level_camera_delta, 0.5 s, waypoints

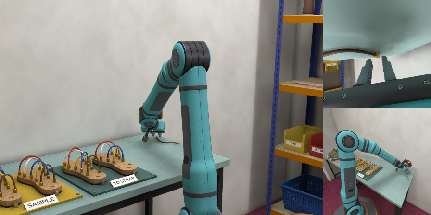R -21 600 2140, 17 61 77, -98 0 22, 24. Camera 627, 0 21 98, 100 -1 0

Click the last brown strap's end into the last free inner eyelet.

R500510502500476500500
